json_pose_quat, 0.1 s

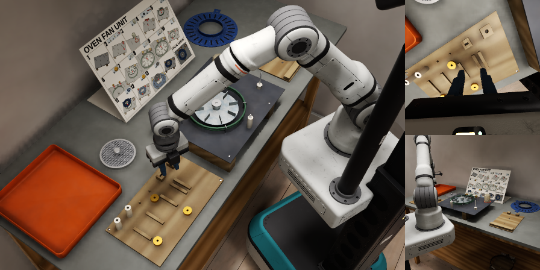R 244 545 117, 0 0 -100, 0 -100 0, 31. Base. Camera -401 826 1170, 52 -32 -79, -52 -85 0
{"arm": {"position": [0.244, 0.545, 0.117], "rotation": [0.002, 1.000, -0.001, -0.001], "gripper": 0.031}, "base": [0.000, 0.000, 0.000]}

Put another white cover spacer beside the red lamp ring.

{"arm": {"position": [0.236, 0.602, 0.105], "rotation": [-0.001, 1.000, -0.001, -0.001]}, "base": [0.000, 0.000, 0.001]}
